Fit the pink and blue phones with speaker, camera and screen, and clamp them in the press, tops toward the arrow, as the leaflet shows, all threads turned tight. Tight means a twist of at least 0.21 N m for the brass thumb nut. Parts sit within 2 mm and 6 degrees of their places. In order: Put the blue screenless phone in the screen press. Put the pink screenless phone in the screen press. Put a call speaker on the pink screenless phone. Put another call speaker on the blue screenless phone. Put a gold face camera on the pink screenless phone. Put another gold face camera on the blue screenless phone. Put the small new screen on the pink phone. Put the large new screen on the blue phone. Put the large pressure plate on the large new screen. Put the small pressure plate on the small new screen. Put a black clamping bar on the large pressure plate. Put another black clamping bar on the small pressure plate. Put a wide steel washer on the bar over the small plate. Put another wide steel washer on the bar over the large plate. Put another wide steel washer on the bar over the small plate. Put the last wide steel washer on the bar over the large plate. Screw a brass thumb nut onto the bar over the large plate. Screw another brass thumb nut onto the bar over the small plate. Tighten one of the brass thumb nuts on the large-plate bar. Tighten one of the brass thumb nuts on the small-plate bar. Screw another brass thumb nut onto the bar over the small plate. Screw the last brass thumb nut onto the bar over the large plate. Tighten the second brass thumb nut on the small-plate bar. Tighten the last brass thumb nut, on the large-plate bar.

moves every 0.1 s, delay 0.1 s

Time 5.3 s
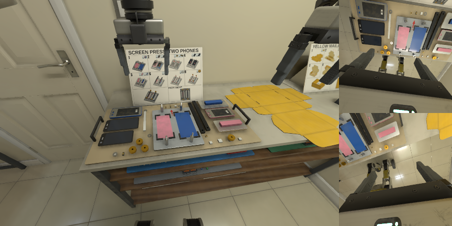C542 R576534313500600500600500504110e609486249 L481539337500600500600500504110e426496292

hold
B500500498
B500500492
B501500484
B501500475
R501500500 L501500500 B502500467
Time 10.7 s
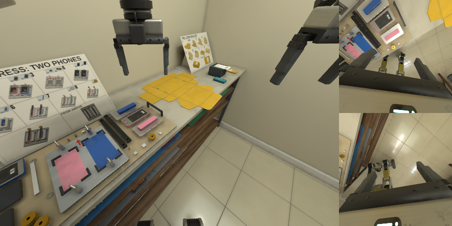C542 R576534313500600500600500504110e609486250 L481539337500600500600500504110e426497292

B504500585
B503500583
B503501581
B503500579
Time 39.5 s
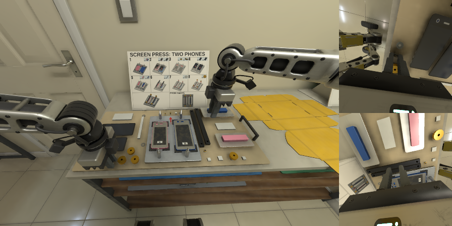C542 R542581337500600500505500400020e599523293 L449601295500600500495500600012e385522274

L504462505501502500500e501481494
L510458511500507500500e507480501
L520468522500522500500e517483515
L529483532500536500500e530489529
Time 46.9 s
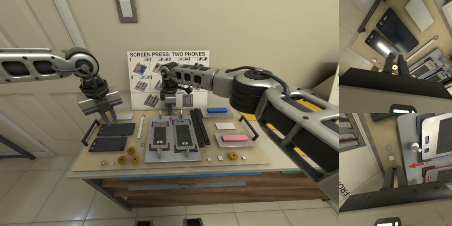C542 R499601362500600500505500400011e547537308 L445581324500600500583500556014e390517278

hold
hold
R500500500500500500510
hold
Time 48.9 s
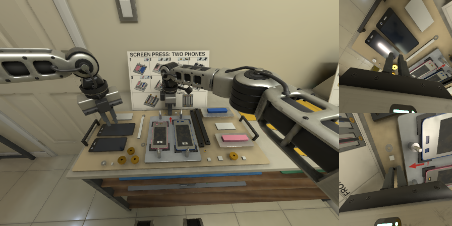C542 R499601362500600501505501400009e547537308 L445581324500600500583500556014e390517278

hold
hold
R500495499499500500518
R501489499
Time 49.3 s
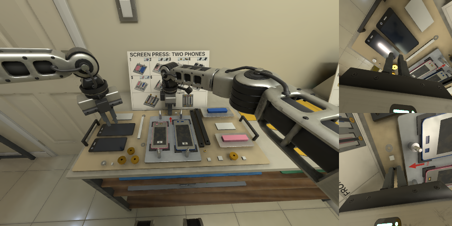C542 R499601362500600501505501400009e547537308 L445581324500600500583500556014e390517278

R502486500
R503489500
R502494500
hold
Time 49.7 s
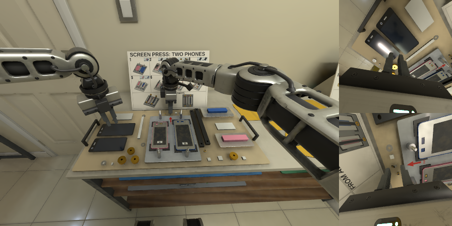C542 R500597362500600500505500400027e548534309 L445581324500600500583500556014e390517279

hold
hold
R500500501500494500495
R500500501500487500500
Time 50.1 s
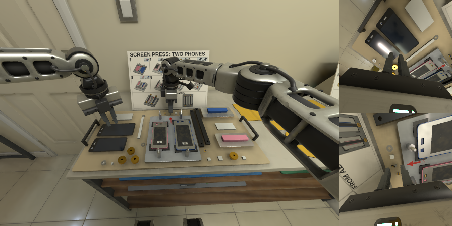C542 R500596362500600500505500400024e548534309 L445581324500600500583500556014e390517279

R500500501500480500500
R500499502500474500500
R500499502500469500500
R500500502500467500500
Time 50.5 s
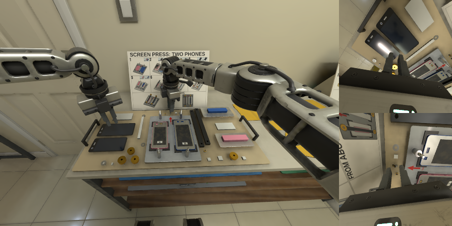C542 R500596363500600500537500407022e547534309 L445581324500600500583500556014e390517279

R500500502500466500500
R500499502500466500500
R500499502500466500500
R500499503500467500500
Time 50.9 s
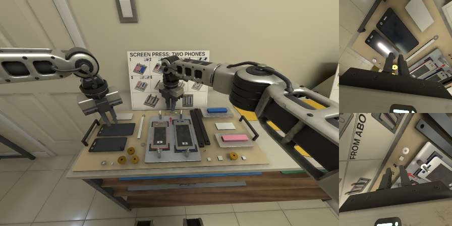C542 R500595364500600500577500437022e546535308 L445581324500600500583500556014e390517279

R500499503500470500500
R500500502501473500500
R500500501501477500500
R500500501500482500500
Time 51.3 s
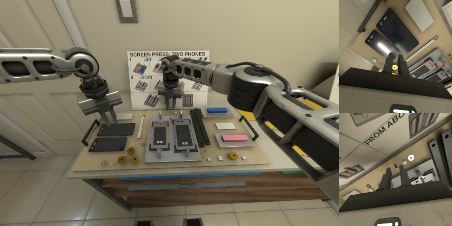C542 R500595365500600500597500475022e545535308 L445581324500600500583500556014e390517279

R500500501500487500500
R499500500500491500500
hold
hold
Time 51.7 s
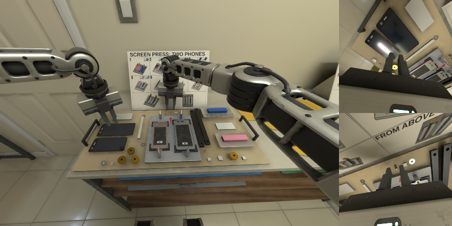C542 R500595365500600500600500492022e545535308 L445581324500600500583500556014e390517279

hold
R500506502500497500492
R499512503500493500500
R499515502
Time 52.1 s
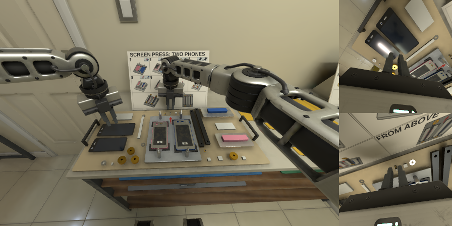C542 R500597365500600500600500495014e544536308 L445581324500600500583500556014e390517279

R500512501500498500500
R501511501
R500509501
R500505500
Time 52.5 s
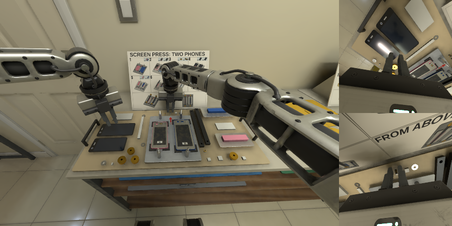C542 R500602366500600500600500499014e542539308 L445581324500600500583500556014e390517279

hold
hold
R500500500
R500500500500500500492
hold
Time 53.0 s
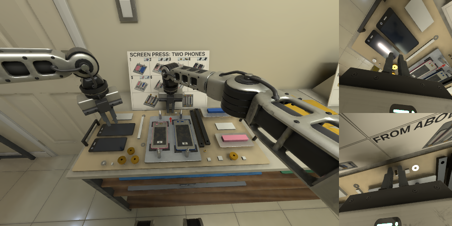C542 R500603366500600500600500499014e542539308 L445581324500600500583500556014e390517278

hold
hold
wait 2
R501494501
R504488502
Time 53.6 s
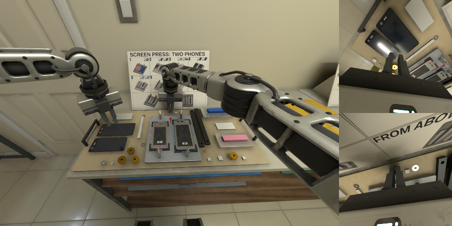C542 R500603366500600500600500499005e542539308 L445581324500600500583500556014e390517278

R514490502500499500500
R524496502500498500500
R532499502500497500500
R534500502500497500500
